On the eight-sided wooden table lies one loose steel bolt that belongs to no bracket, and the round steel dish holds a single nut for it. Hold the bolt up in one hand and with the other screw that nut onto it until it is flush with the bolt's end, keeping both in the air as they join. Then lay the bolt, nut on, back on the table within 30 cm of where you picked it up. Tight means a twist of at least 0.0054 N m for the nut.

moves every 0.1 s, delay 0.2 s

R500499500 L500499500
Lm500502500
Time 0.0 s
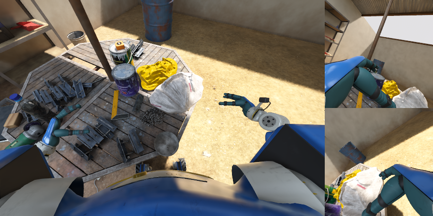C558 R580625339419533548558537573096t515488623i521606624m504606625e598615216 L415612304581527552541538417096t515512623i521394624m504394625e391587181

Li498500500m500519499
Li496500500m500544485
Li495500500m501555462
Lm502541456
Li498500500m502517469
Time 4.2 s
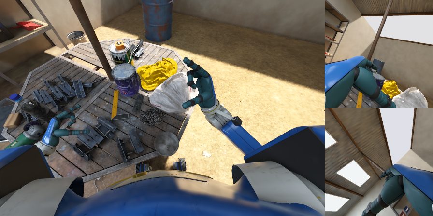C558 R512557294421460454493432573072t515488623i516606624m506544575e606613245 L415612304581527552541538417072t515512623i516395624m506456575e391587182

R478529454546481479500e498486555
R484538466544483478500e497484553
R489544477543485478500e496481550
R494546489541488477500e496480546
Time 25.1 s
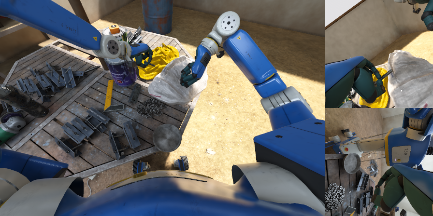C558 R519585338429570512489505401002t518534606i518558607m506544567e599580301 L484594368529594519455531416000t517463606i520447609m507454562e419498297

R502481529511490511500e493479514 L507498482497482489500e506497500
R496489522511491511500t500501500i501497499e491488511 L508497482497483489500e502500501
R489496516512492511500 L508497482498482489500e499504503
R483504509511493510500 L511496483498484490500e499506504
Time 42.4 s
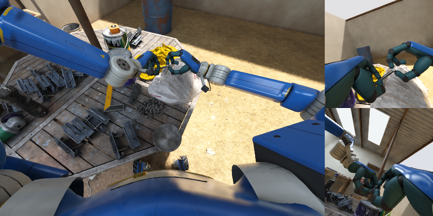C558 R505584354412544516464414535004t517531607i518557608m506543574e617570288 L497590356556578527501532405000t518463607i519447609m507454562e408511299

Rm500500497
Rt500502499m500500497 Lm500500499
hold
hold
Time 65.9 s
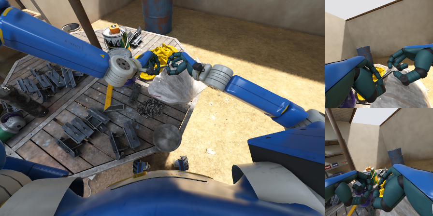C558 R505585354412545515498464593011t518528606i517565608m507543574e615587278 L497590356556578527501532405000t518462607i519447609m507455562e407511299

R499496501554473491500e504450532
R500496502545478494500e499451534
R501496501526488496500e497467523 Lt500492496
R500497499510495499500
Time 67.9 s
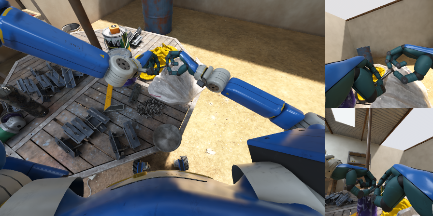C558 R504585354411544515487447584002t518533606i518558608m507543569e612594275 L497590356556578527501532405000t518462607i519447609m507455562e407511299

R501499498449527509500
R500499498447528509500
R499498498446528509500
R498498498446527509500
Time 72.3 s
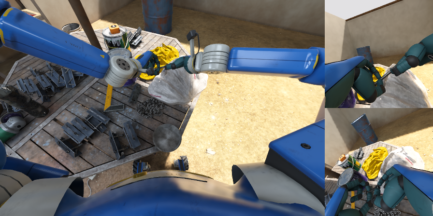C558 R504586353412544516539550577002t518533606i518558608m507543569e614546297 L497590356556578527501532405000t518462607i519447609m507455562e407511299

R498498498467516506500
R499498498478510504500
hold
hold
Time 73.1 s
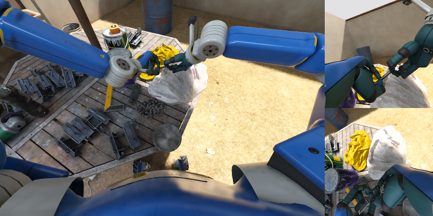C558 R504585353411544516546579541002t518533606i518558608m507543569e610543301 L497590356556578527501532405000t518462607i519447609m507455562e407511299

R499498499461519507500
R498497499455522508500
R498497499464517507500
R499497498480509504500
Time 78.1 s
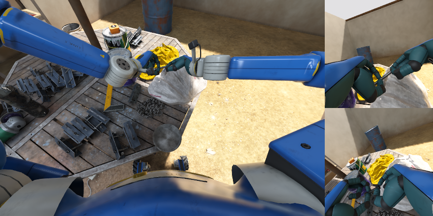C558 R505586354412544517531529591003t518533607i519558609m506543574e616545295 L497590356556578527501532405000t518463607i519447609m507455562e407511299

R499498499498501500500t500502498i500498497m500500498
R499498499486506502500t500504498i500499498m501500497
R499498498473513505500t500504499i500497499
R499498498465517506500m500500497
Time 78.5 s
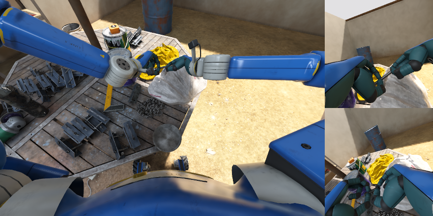C558 R505586354412544516532530590003t518533606i519557607m506543573e615545295 L497590356556578527501532405000t518463607i519447609m507455562e407511299

R499498497465517506500m500500497
R499498498476512504500m500500497
Rm500500497
hold
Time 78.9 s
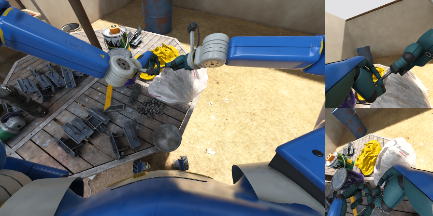C558 R505586354411543516544566561002t517534606i518558608m507543569e612540299 L497590356556578527501532405000t518463606i519447609m507455562e407511299

Rm500501498
hold
Rt501501499i501498499
Rt500499500i500499500m500499501
Rt500498500i500502500
Rt500495501i499504500
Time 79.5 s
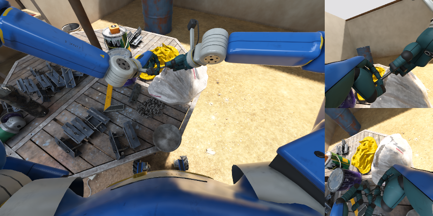C558 R505586354412544517545569556002t517534606i519558608m507544566e611539300 L497590356556578527501532405000t518463606i519447609m507455562e407511299

Rt500493501i499509499m500500502
Rt500495500m500500505
Rt501499500i500504500m500500506
hold
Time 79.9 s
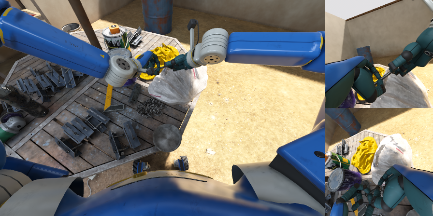C558 R505586354412544516545569556011t517527607i518564608m507543568e611539300 L497590356556578527501532405000t518463606i519447609m507455562e407511299

Rm500501503
hold
hold
R509494497
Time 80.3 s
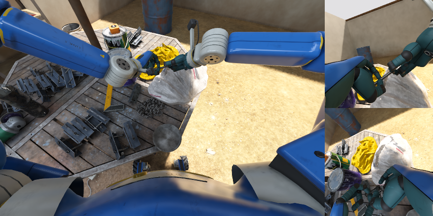C558 R505586354412544516545569556013t518528607i518567608m507544574e611539300 L497590356556578527501532405000t518463606i519447609m507455562e407511299

R520488495
R534481493
R540478492e526480463 L499499499
R542478492e524478460 L491503502501502501500e490508497
R538480492 L482507506501504503500e480515494
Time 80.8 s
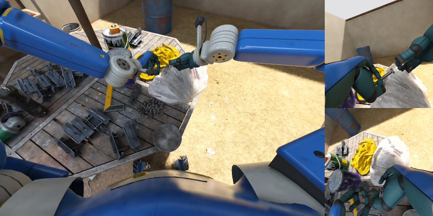C558 R513582352412544517545569556013t518528607i518567608m507544574e619534290 L497590356556578527501532405000t518463606i519447609m507455562e407511299

R529484493 L480508511502509507500e477517493
R520487495 L485505514503514510500e486510495
R511493498 L490503516504517512500
R505497499 L491502516504517513500
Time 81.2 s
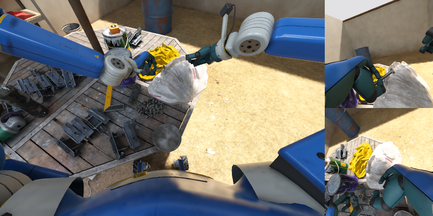C558 R527575350412544517545569557013t518528607i518567608m507544574e625528277 L491593359553581524491533406000t518463606i519447609m507455562e400516297

L492502515504517513500t501489495i502511493
L492502515504517513500t501488493i502512491
L491502515504516512500t501486492i503514490
L491502515504516512500t501490495i502510493m500499500
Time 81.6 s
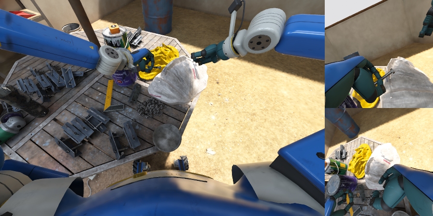C558 R529574349412544517545569556013t518528607i518567608m507544574e625528276 L488595365544588517465534413000t518463607i519447609m507455562e401514297

L492502515504516512500
L492503515504517513500
L492502515504517513500t501489494i503511492
L492502515504517513500t501487493i503513491
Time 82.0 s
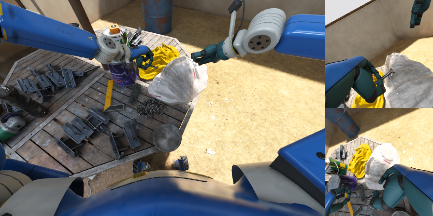C558 R529574349412544517545569556013t518528607i518567608m507544574e625528276 L484597371532594514442531425000t518463607i519447609m507455562e404515299

L492502514504516512500t501485491i503514489e507511509
L492503514504516512500t502484490i504516488
L491504514504516513500t502482489i504517487
R499498499 L492504515505517513500t502484490i504516488
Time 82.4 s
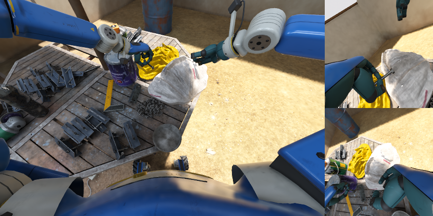C558 R529574349412544517545569556013t518528607i518567608m507544574e625528276 L481598376520597513424524440000t518462607i519447609m507455562e407516301

L492508515505517513500t502482489i504517487
L492514514504516512500
L492531513503514511500
L492546511503511508500
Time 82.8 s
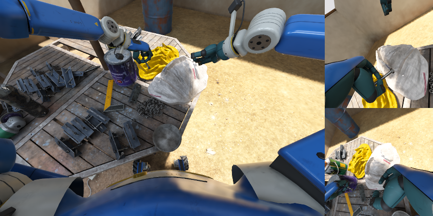C558 R529574349412544517545569556013t518528607i518567608m507544574e625528276 L478601382507598516409513459000t518462606i519447609m507454562e410521305

L493558508502507505500
L495559506501504503500
L496561504501502502500
L496559504501502502500
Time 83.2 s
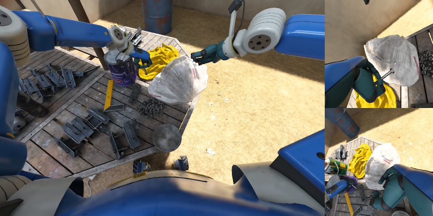C558 R529574349412544517545569556013t518528607i518567608m507544574e625528276 L475616387498598519403503474000t518462606i519447609m507454562e415533310

L496558503
L496554503501501501500t501486492i503514490
L497545502501501501500
L498533501
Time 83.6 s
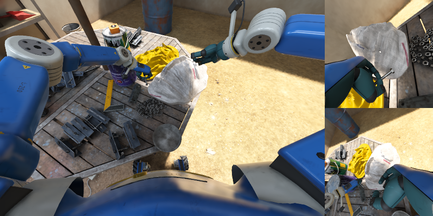C558 R529574349412544517545569556013t518528607i518567608m507544574e625528276 L473643389496598519403500478000t518462606i519447609m507454562e422557312

L500520499t501488493i502512492
L500512499t501491495i502509494
L500508499
L500507499
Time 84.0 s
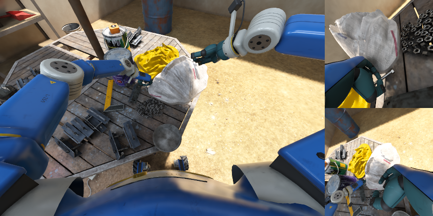C558 R529574349412544516545569556013t518528607i518567608m507544574e625528276 L473655390495598520402500478000t518462607i519447609m507454562e426565312

L500508499
L499508499
Lt501489494i502511493
Lt502488493i503513492
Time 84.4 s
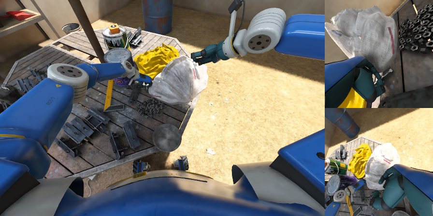C558 R529574349412544517545569556013t518528607i518567608m507544574e625528276 L473658390495598520402500478000t518462606i519447609m507454562e428568311

L499500499t502486492i503514490
Lt502490495i502511493
Lt502491496i502509494
hold
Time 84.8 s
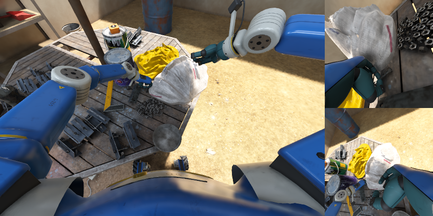C558 R529574349412544517545569556013t518528607i518567608m507544574e625528276 L473660390495598520402500478000t517462606i519447609m507454562e428570311

Lt501495497i501505496m500500502
Lt501502499i500496498m500502507
Lt501508500i499490499m500501507
Lt501509501i499489499m500501505
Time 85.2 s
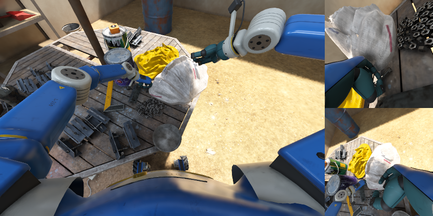C558 R529574349412544517545569556013t518528607i518567608m507544574e625528276 L473660390495598520402500478000t517462606i519446609m507455563e429570311

Lt500508501
Lt499503500m499501505
hold
hold
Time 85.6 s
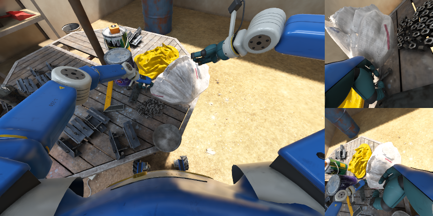C558 R529574349412544516545569556013t518528607i518567608m507544574e625528276 L473660390495598520402500478010t518471606i518435607m507456570e429570311

Li500501500
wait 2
L500485499
L500470499
L499454499
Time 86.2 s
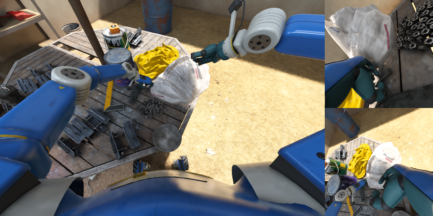C558 R529574349412544516545569556013t518528607i518567608m507544574e625528276 L473660390495598520402500478011t517471606i518435607m506457574e428570311

L499446498
L499440499
L500440498
L499441493503500499500
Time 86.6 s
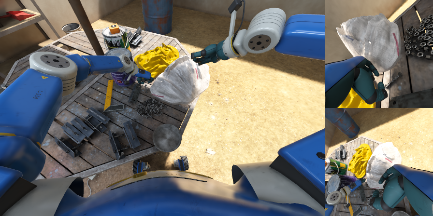C558 R529574349412544516545569556013t518528607i518567608m507544574e625528276 L473643390495598520402500478011t517471606i518435607m506457574e420552312

L497442487506500498500
L494446477511500498500
L494450470515500497500
L494455465517501497500
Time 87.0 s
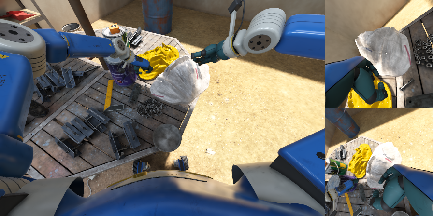C558 R529574349412544516545569556013t518528607i518567608m507544574e625528276 L472621387496597526402502478011t517471606i518435607m506457574e411533308

L495460466517501497500
L495469472513501497500
L497477479510500498500
L498488489
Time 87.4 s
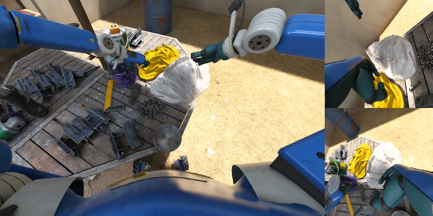C558 R529574349412544516545569556013t518528607i518567608m507544574e625528276 L470606377499590544403509480011t517471606i518435607m506457574e402520300

hold
L500499499
hold
hold
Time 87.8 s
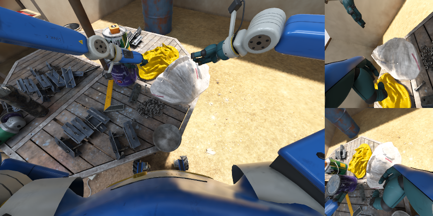C558 R529574349412544516545569556013t518528607i518567608m507544574e625528276 L469600372501585552403513481011t517471606i518435607m506457574e399514295

hold
hold
hold
hold
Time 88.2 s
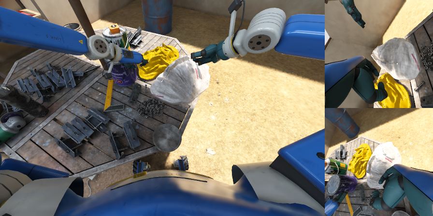C558 R529574349412544516545569556013t518528607i518567608m507544574e625528276 L470600372501586552403513481011t517471606i518435607m506457574e399514295

hold
hold
hold
hold
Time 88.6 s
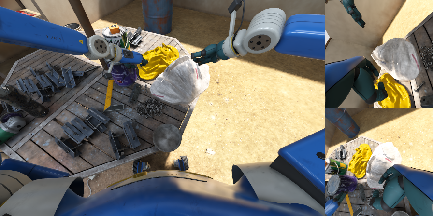C558 R529574349412544516545569556013t518528607i518567608m507544574e625528276 L470600372501586552403513481011t517471606i518435607m506457574e399514295

done
